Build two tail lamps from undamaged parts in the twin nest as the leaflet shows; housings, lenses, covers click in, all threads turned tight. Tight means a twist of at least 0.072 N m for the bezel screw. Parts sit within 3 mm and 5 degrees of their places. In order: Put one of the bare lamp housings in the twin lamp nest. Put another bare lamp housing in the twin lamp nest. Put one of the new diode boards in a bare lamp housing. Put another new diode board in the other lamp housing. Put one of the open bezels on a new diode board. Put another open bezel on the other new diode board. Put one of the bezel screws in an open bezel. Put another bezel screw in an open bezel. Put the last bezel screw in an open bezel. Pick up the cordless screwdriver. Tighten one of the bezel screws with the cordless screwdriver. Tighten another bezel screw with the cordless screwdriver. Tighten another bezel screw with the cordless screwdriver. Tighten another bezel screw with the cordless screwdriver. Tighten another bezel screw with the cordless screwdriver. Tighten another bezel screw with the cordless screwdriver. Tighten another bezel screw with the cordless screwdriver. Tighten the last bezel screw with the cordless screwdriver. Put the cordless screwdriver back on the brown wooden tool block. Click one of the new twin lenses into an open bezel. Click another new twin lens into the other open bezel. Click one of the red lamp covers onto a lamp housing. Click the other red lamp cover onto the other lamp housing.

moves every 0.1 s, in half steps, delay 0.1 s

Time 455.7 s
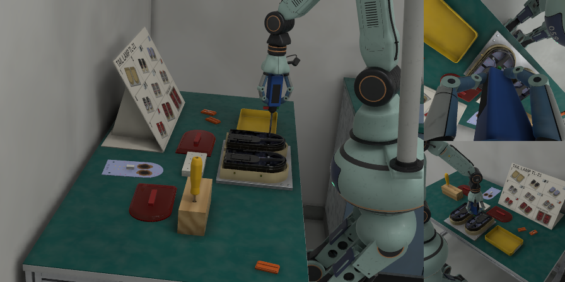C524 R559670723501600495507495400036t500478643i528510645m477513645e613548689

R495484446500522500500
R495502446498522499500
R497512457497518501500
R498516475
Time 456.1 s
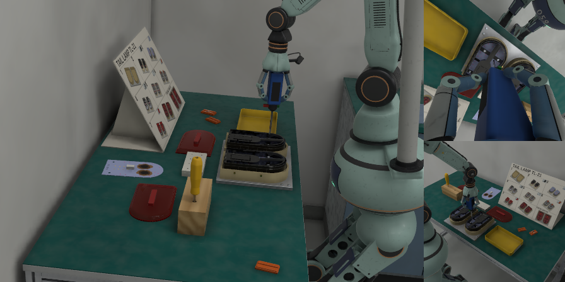C524 R558668712501600496492496400036t500478643i529510645m478514645e617547687

R499512490500504500500
R501508498
R500502500i459480471m538481471
hold
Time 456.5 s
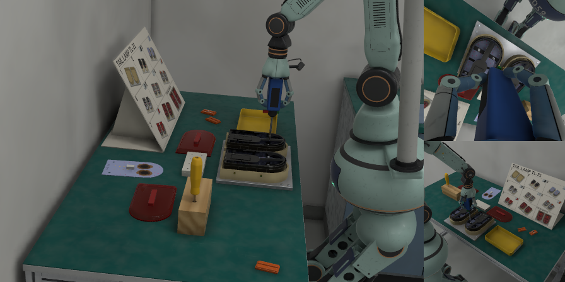C524 R558670710501600496489496401036t500478643i529510645m478514645e615547688

hold
hold
R500504500
R500508500
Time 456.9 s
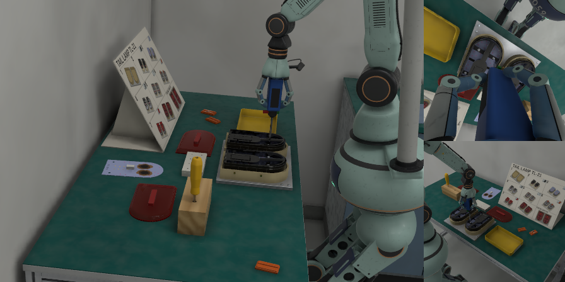C524 R558670710501600495489496401037t500478643i529509645m479515645e615548688

R500512500
R500512500
R500510500
R500508500
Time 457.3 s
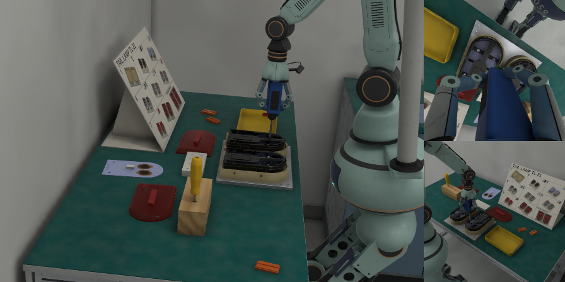C524 R558673710501600495489496401037t500478643i529509645m479515645e613548689

R502512501
R502516501
R502516501
R500516500500500500500i457483472m535477473
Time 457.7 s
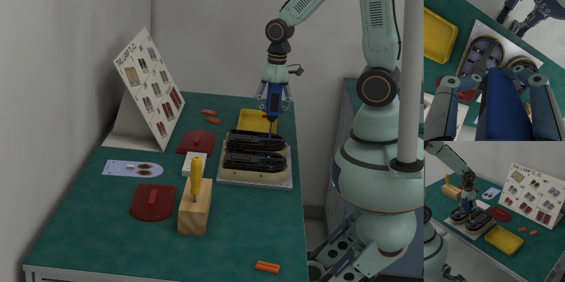C524 R558675710500600495489495401036t500478643i529509645m479515644e612548689

hold
hold
hold
R501516498
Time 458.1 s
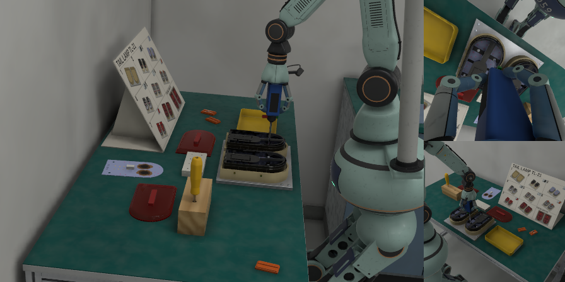C524 R558675710500600495489495401036t500479643i529509645m478514644e612548689

hold
hold
hold
hold
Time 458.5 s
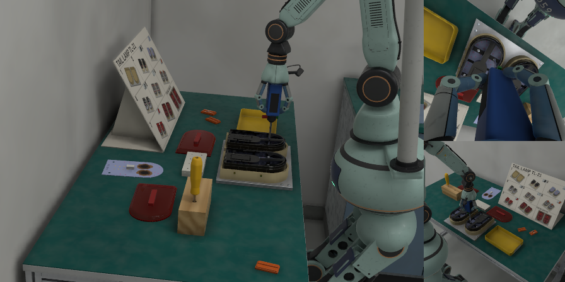C524 R558675710500600495489495401036t500479643i529509645m478514644e612548689

R503516499
hold
R501516498
hold
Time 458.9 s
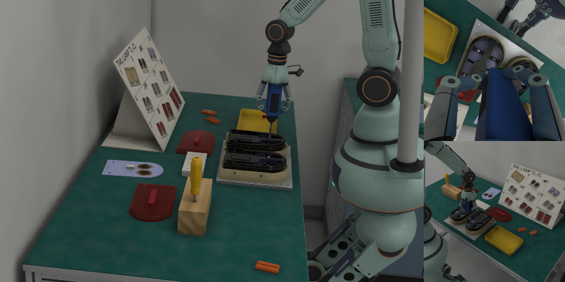C524 R558675710500600495489495401036t500478643i529509645m478514644e612548689

hold
hold
R501516498
hold
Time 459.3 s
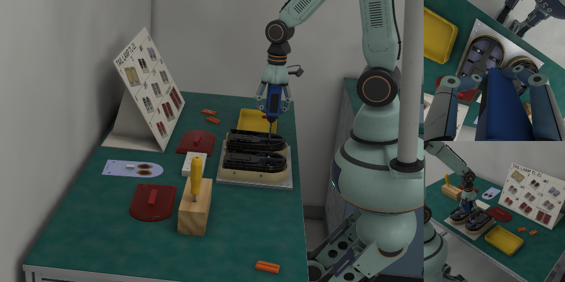C524 R558675710500600496489496401036t500478643i529509645m478514644e611548689

hold
R501516498
hold
hold
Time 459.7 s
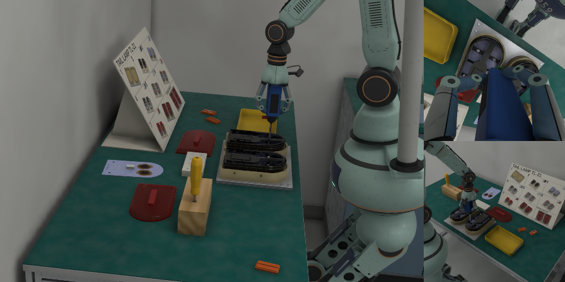C524 R558676710500600496489496401036t500478643i529509645m478514644e611548689

R501516498
hold
R501510498
R501506498
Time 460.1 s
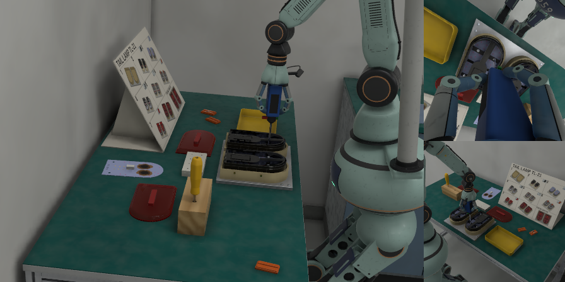C524 R558676710500600496490496401036t500479643i529509645m479515644e611548689

R503502499
R503500499
Rt500524486i455486472m533474473
Rm532470472
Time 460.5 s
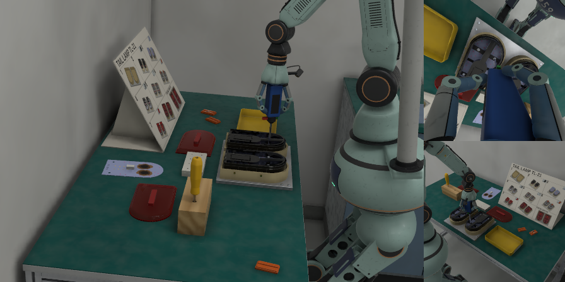C524 R558675710499600495491495401036t500480642i531506645m481519644e612548689

hold
R503500499i454488472
R503500499502502497500
R503500499502486497500i453489472m531469472
R503500499502470497500
